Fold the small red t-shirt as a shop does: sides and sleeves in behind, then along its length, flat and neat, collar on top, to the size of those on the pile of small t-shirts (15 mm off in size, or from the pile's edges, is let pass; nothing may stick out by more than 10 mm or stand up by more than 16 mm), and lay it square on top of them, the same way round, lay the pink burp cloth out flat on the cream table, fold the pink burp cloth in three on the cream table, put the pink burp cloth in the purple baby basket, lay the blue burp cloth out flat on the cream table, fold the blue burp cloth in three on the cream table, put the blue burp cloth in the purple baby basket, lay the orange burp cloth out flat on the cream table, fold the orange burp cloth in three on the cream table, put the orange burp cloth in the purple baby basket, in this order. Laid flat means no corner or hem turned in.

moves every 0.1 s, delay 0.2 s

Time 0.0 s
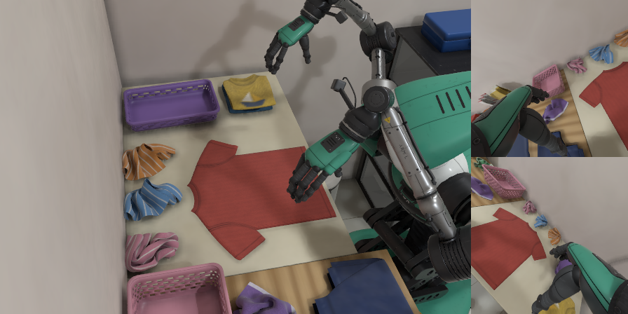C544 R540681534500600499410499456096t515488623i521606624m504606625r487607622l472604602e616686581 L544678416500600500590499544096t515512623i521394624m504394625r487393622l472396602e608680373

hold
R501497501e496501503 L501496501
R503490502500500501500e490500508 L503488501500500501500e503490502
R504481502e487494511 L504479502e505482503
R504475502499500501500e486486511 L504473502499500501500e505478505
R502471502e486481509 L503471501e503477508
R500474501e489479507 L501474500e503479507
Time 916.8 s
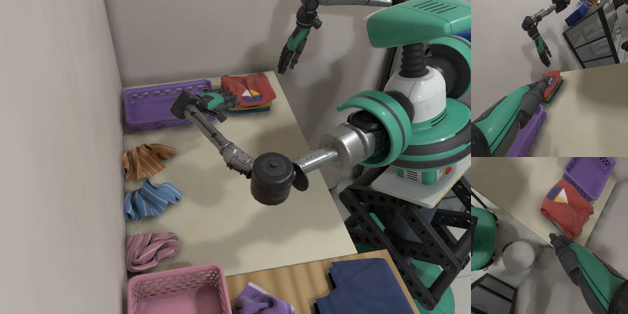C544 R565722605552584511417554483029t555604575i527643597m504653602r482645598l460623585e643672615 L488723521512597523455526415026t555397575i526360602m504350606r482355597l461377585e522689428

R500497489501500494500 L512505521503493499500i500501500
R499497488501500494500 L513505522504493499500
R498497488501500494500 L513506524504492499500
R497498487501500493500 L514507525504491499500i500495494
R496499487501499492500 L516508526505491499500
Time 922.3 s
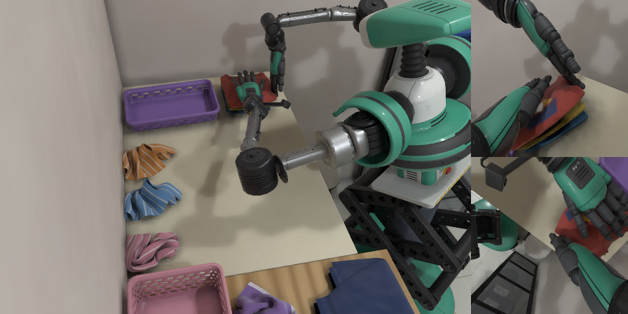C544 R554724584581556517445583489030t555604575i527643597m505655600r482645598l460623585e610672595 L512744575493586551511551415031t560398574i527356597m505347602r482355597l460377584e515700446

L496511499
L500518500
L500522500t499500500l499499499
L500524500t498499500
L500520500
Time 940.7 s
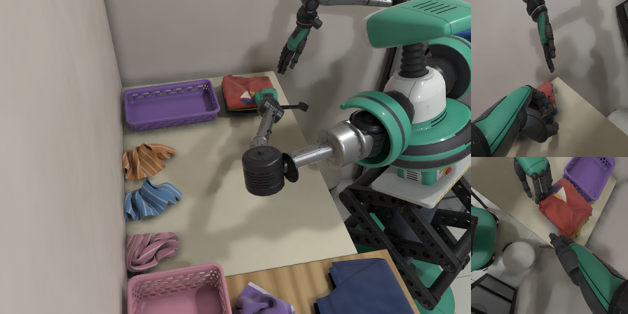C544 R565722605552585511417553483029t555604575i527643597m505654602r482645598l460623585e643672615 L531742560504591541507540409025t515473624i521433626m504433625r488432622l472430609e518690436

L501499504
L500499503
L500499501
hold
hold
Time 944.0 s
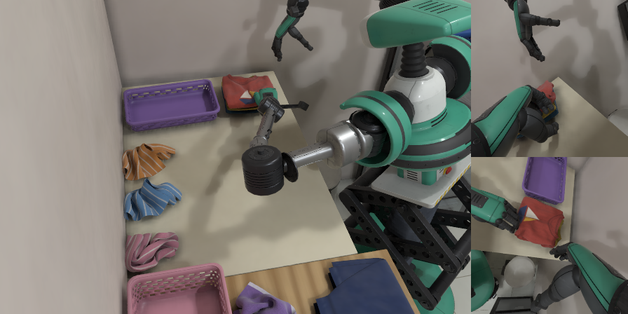C544 R551708597546588489414547520096t516488623i521606624m504607625r487607622l471605602e634665609 L531742560504591541508540409025t515473624i521433626m504433625r488432622l472430609e518690436

R477502510501511504500t500505501i500495501m500495500r500496500l500498501
R477502510501512504500t500504500i500494500m500491500r500495500l501494503
R478502510501513504500m500495500r500491500l501496502
R478503509501514505500t500508500i500492500m500492500r500489500l500495502e488500493
R478505509501514505500t500508500i500495500r500491500l500495502e490501493
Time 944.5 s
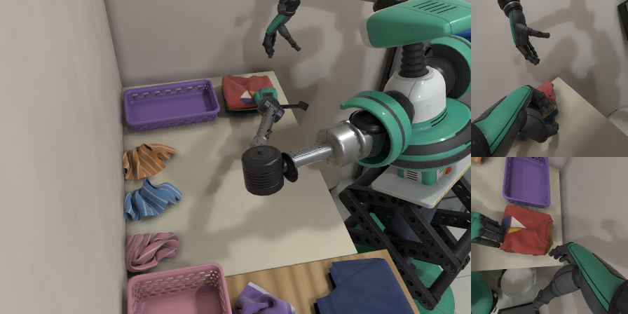C544 R541709601538591483416542535090t515494624i521599626m504600625r487600622l472599605e628666607 L531742560504591541508540409025t515473624i521433626m504433625r488432622l472430609e518690436

R480506509501515505500i500491500m500490500r500489500l500491503e490502494
R483507508501516506500t500489498i500490500m500488500r500496500l500494501e494502497
R486508506501517506500t500502500i500495500m500496500r500496500l499497500e496500498
R490509504501517505500t500503500m500499500l499504499
R493513503501517504500t500511500i500496500m500496500r500495500l499500498
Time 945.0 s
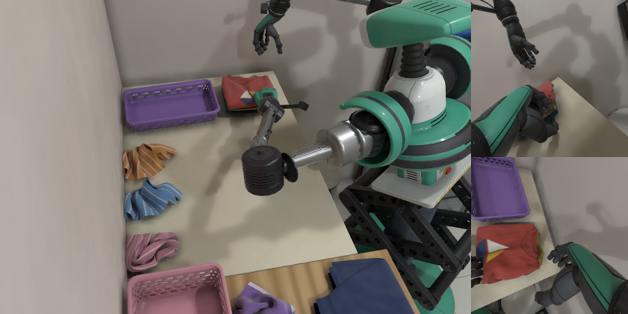C544 R529712605524594476425534557071t515501625i521587625m504587625r488585622l473585610e622667603 L531742560504591541508540409025t515473624i521433626m504433625r488432622l472430609e518690436

R495520503501516503500t500509500m500495500r500495500l499496498
R496523503501515502500t500510500i500495500m500495500r500495500l500494499
R498524501501515502500t500509500i500495500m500495500r500496500
R499524500500512502500t500500499i500498500m500498500l500499500
R500524500500507501500t500507499i500493499m500495499
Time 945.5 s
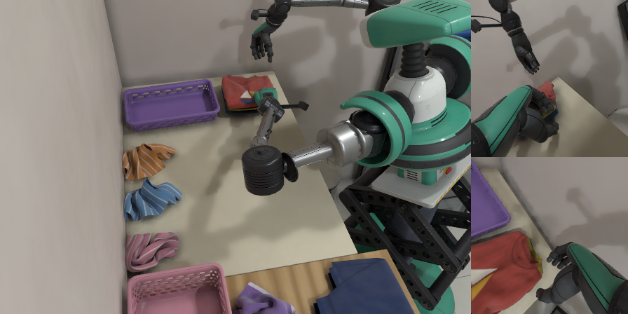C544 R525720607510595472443528577055t515511625i521581625m504581625r488580622l473580609e621669603 L531742560504591541508540409025t515473624i521433626m504433625r488432622l472430609e518690436

R500524500t500503500i500498500m500498500e499506501
R500524500t500508500i500496500m500498500
R500518500t499500500i500502500
R500509500
Ri500502500
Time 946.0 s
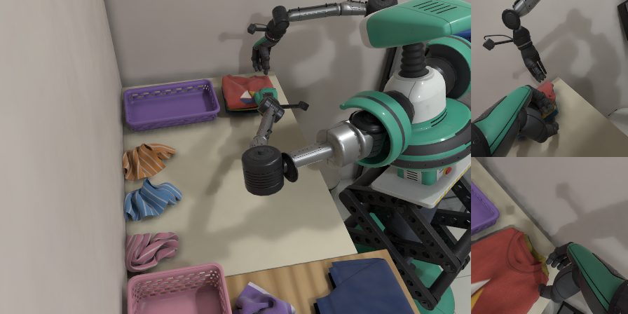C544 R524733607504596471452528583042t516519624i521575625m504576625r488578622l472579609e620673604 L531742560504591541508540409025t515473624i521433626m504433625r488432622l472430609e518690436

hold
Rt500499500
R500501500499502499500t500501500r500495500l500496500
R498502500496503498500t501506500i500497500m500499500r500494500l500494500
R497503499494504497500t500504500i500496500m500496500r500496500l500497500
R497504499494505497500t500503500i500498500m500499500r500497500l500497500
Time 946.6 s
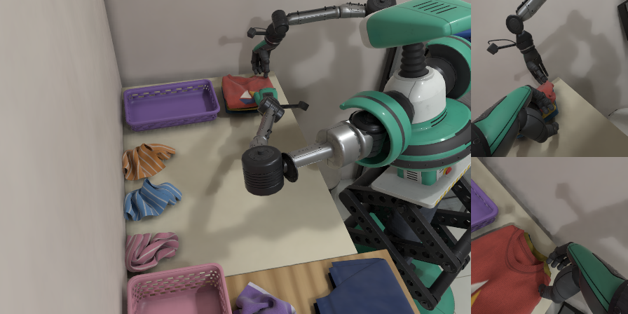C544 R524736607505595471453528584044t515517624i521577625m504576625r488577622l472578609e620674604 L531742560504591541508540409025t515473624i521433626m504433625r488432622l472430609e518690436

R498503498495504498500t500507499i500496500m500497500r500497500l500497500
R499502498t501511498i500495499m500498500r500496500l500496500
R500502497t501510498i500495499m500497500
R501501497t500507498i500495499m500497500r500496500l500497500
R501501497t500504499l500497500
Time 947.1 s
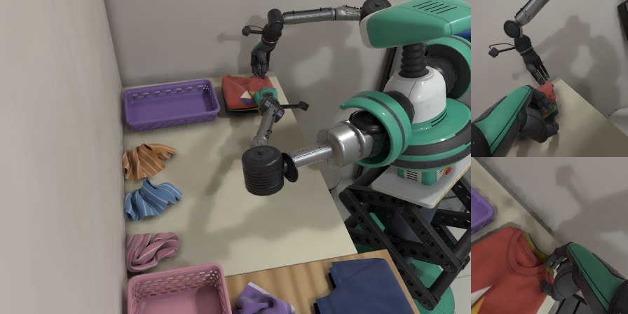C544 R523737606506592462460537584029t515527623i521570625m504571624r488570622l472571609e616677602 L531742560504591541508540409025t515473624i521433626m504433625r488432622l472430609e518690436

Rt500503500i500497500m500498500r500497500l500497500
R500500498t500503500i500498500m500498500l500497500 L500499500
R500501497i500498500r500498500
Rt500503500i500497500m500498500r500497500l500497500
R501501498m500498500
